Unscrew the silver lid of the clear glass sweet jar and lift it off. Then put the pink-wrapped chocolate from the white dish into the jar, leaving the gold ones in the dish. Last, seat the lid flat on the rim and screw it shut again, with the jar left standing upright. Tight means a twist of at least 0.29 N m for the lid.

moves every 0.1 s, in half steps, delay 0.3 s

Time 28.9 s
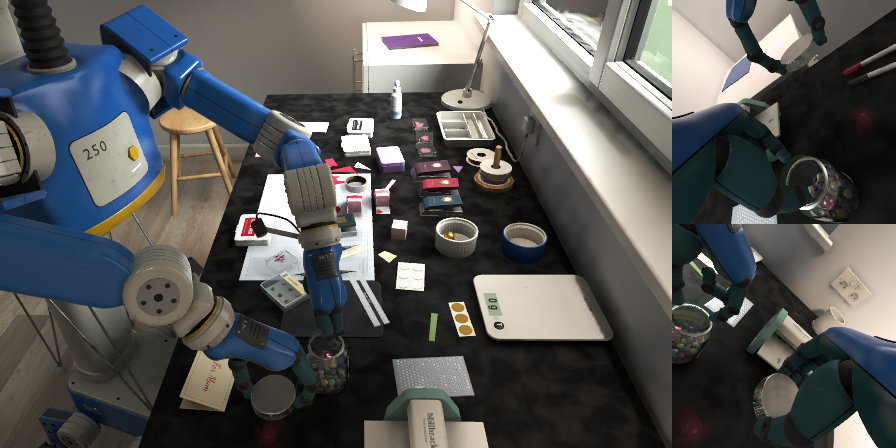C536 R475640360500600500600500493048t515514624i521577625m504579626e376557353 L491650394500600499470501595019t516477624i516429625m506457572e467618498

L545492537474486549500m500500501
L548494540472484551500
L543500537471482554500
L536510532471482556500
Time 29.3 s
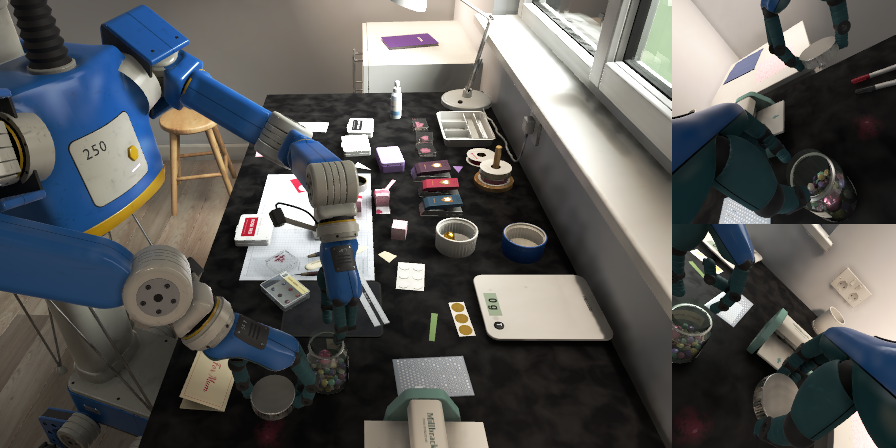C536 R475640360500600500600500493048t515514624i521577625m505579626e376557353 L495649398479597488463504593019t516477624i516429625m506457574e467622502

L524526522471482556500
L515540516473484553500
L508548511472484551500
L505546507476484547500
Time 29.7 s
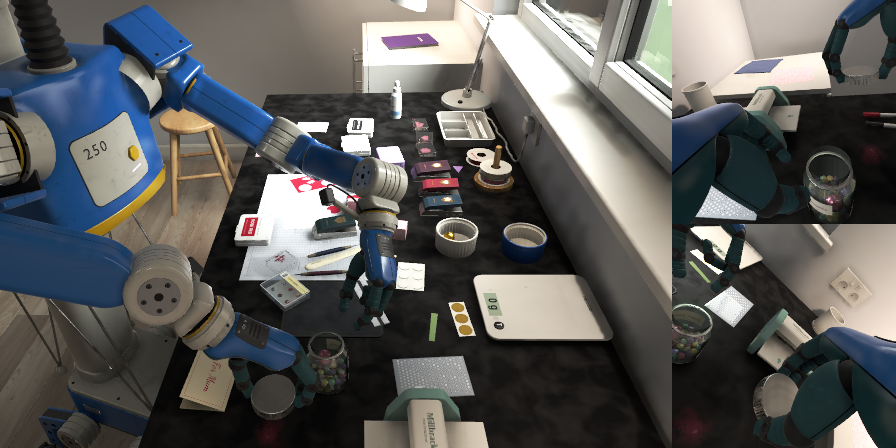C536 R475640360500600500600500493048t515514624i521577625m505579626e376557353 L502649403448579466450505587019t516477624i516429625m506457574e465628505

L503536506482488536500
L499520504488492522500
Rt504533492 L497508505494496511500
hold
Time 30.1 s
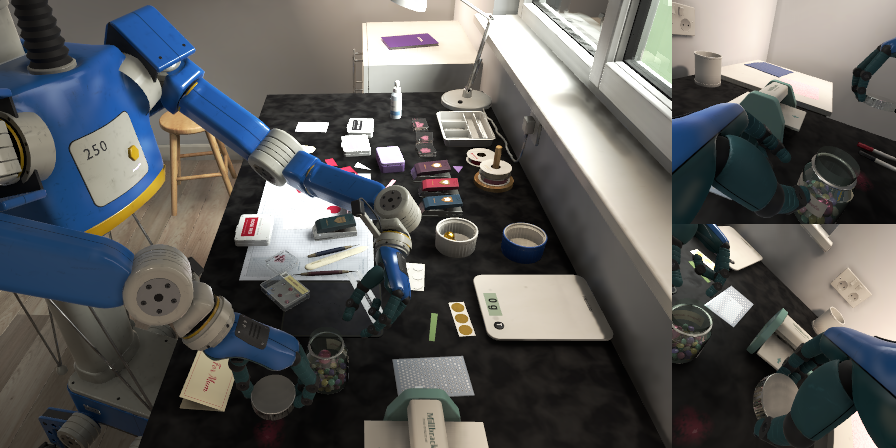C536 R475640360500600500600500493048t515514624i521577625m505579626e376557353 L504658404431550448440501580019t516477624i516429625m506457574e461633503

L498496502
L498496502500500500500
hold
L498496502
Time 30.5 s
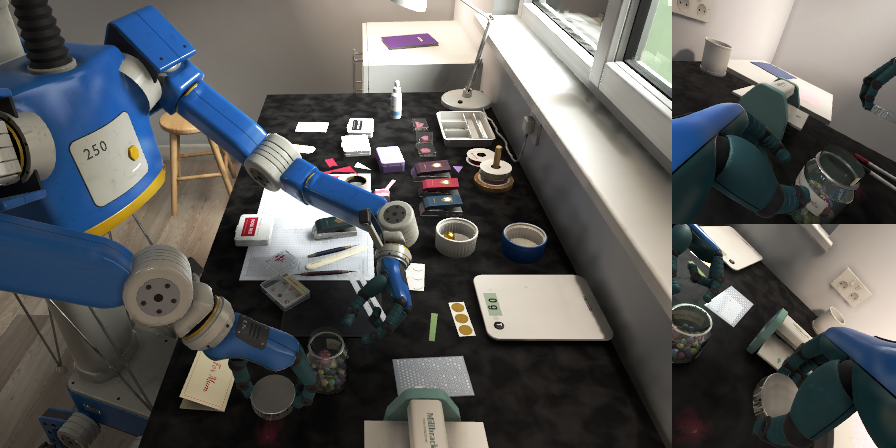C536 R475640360500600500600500493048t516514624i521577625m505579626e376557353 L504660404429542444438500579019t516477624i516429625m506457574e460634503

Lt499503501i500495501m500500504
Lt499514502i501487502m499498519
Lt500526501i502473501m498478542
Lt501528498i503472498m497445544
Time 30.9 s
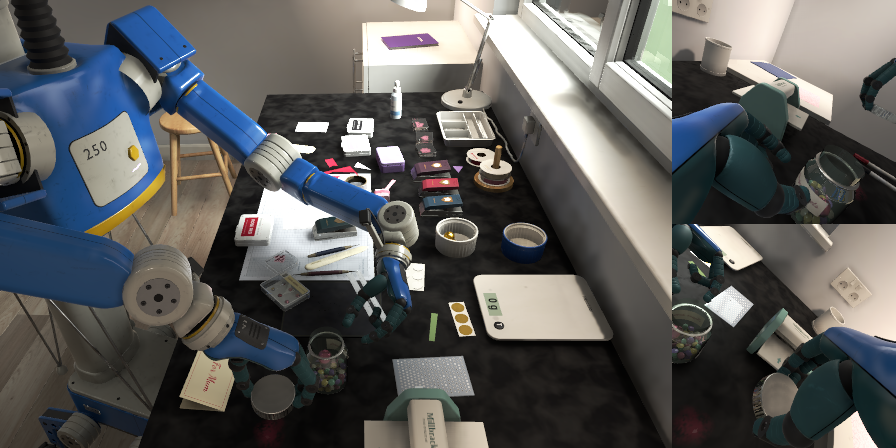C536 R475640360500600500600500493048t516514624i520577625m505579626e376557353 L504660404429542444438500579019t516477624i516429625m506457574e460634503

Lt500521496m499447529
Li504491497m500464508
Li503496499m501482500
hold
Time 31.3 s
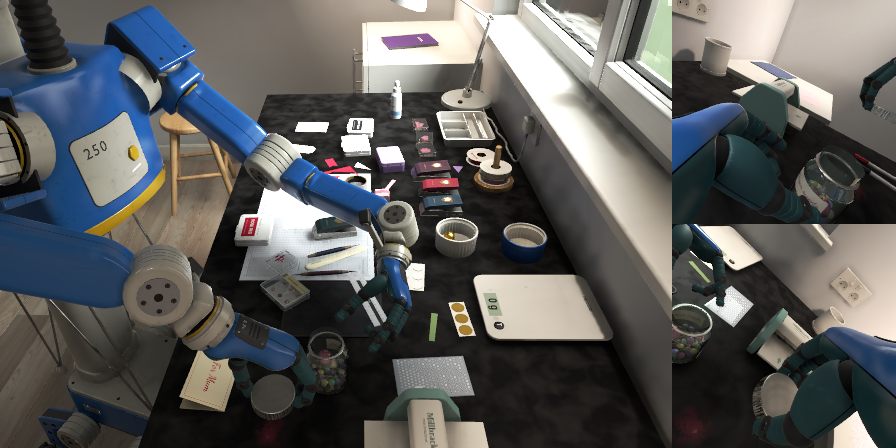C536 R475640360500600500600500493048t516514624i520577625m505579626e376557353 L504660404429542444438500579078t516504625i518400626m504422623e460634503

hold
L494500499t500496501i500504501m500502500
L489502496t500494502i500505502m500505500
Rt501533491m500488497 L480508487i500506501m500505500
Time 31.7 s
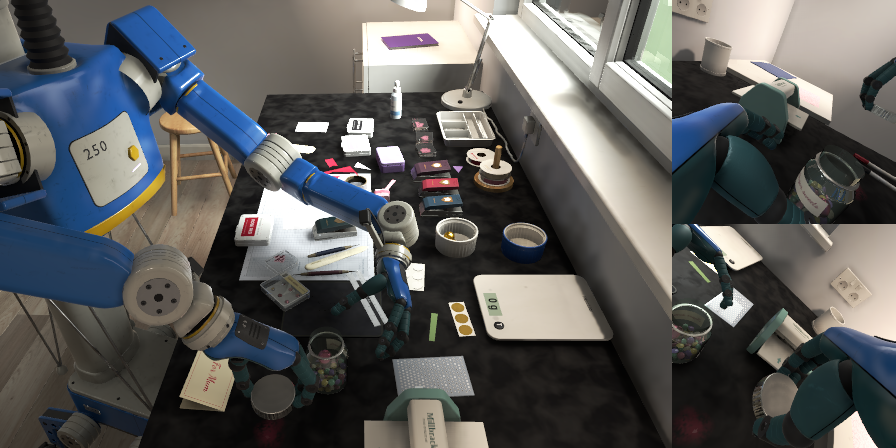C536 R475640360500600500600500493048t516514624i520577625m505579626e376557353 L504660404429542444438500579096t515512623i521394624m504395625e460634503

L470512481t501494501i500503501m499500500
L461518474t501492501i500504501m500500501
L459520473t500499500i500501500m500501500
L461518474t500497501i500504500m500504500
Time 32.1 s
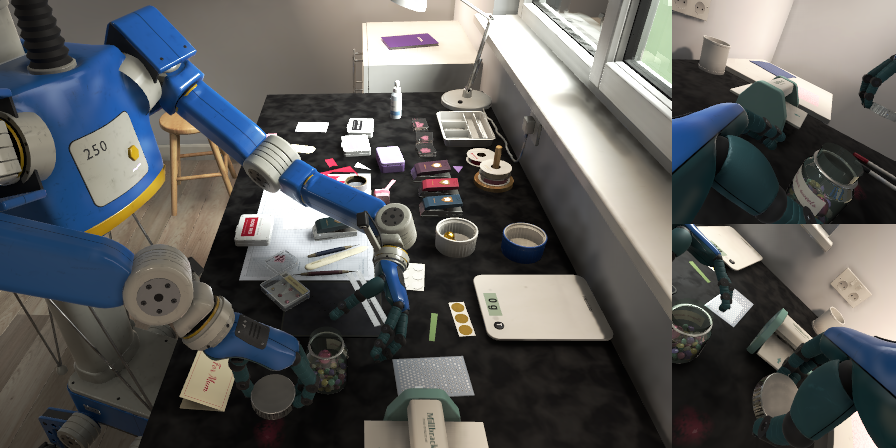C536 R475640360500600500600500493048t516514624i520577625m504579626e376557353 L501661402429543444438499579092t515506625i521400626m504399625e458636502

L463516476498502500500t500504499i500499499m500502499
L475512484m500501500
L482506489
hold
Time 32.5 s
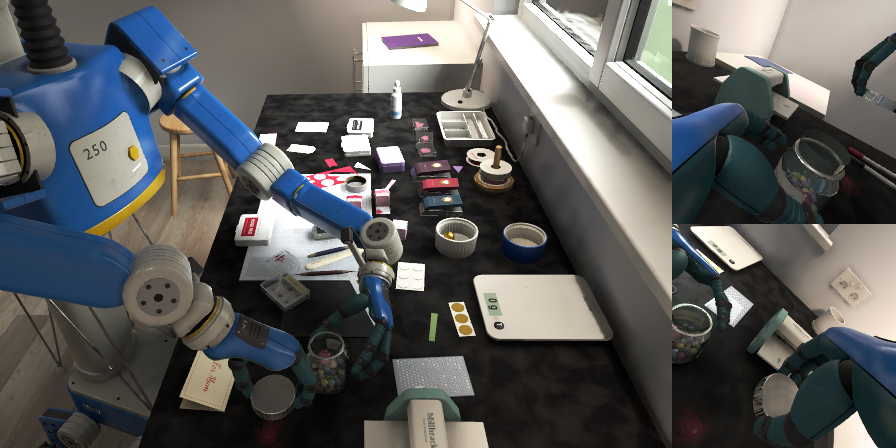C536 R475640360500600500600500493048t515514624i520577625m504579626e376557353 L494665397429542444438499579085t515502625i521404626m504401625e454639500

Lt500501500
hold
hold
R504498513 Lt500494500i500505500m500505500
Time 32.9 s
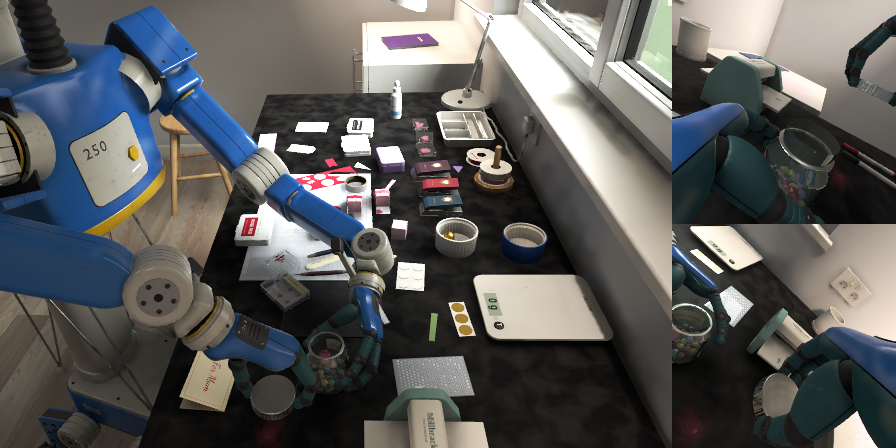C536 R475640360500600500600500493048t515514624i520577625m504579626e376557353 L491667394428542444439500579089t515505624i521401625m504401625e453640499

R511498529
R521502553 Lt500495500i500505500m500505500
R529504574498500498500 Lt500495500i500505500m500505500
R536506589e561488524 Lt500495500i500505500m500505500
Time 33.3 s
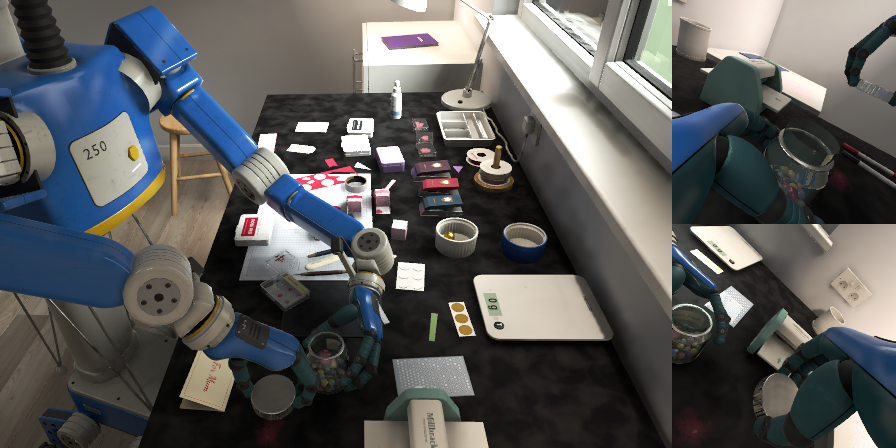C536 R476640361500600500600500493048t515514624i520577625m504579626e377557353 L491667394428542444439500579084t515503624i521404625m504404625e453640499

R538506593498500498500 Lt500495500i500505500m500505500
R537506595498500498500 Lt500495500i500505500m500505500
R536506593497500496500 Lt500495500i500505500m500505500
R532506582 Lt499500500i500505500m500505500
